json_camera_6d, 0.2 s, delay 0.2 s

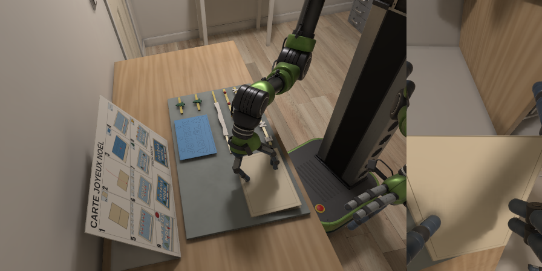R 174 107 848, 48 74 48, 87 -48 -13, 75, tips 0 -46 145, 12 45 147, -12 45 147. L 345 189 630, -81 58 6, 40 48 79, 126, tips 0 75 145, 12 -74 147, -12 -74 147. Base. Camera 776, -9 -65 -76
{"right": {"position": [0.174, 0.107, 0.848], "rotation": [-0.138, -0.473, 0.870, 0.866, -0.483, -0.125], "gripper": 0.075, "thumb": [0.000, -0.046, 0.145], "index": [0.012, 0.045, 0.147], "middle": [-0.012, 0.045, 0.147]}, "left": {"position": [0.345, 0.189, 0.630], "rotation": [-0.426, -0.663, 0.615, 0.395, 0.475, 0.786], "gripper": 0.126, "thumb": [0.000, 0.075, 0.145], "index": [0.012, -0.074, 0.147], "middle": [-0.012, -0.074, 0.147]}, "base": [0.000, 0.000, 0.000]}

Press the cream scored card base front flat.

{"right": {"position": [0.172, 0.121, 0.857], "rotation": [-0.137, -0.471, 0.871, 0.869, -0.479, -0.123], "gripper": 0.076, "thumb": [0.000, -0.048, 0.146], "index": [0.012, 0.046, 0.147], "middle": [-0.012, 0.046, 0.147]}, "left": {"position": [0.345, 0.188, 0.631], "rotation": [-0.426, -0.663, 0.615, 0.395, 0.475, 0.786], "gripper": 0.126, "thumb": [0.000, 0.075, 0.145], "index": [0.012, -0.074, 0.147], "middle": [-0.012, -0.074, 0.147]}, "base": [0.000, 0.000, 0.000]}
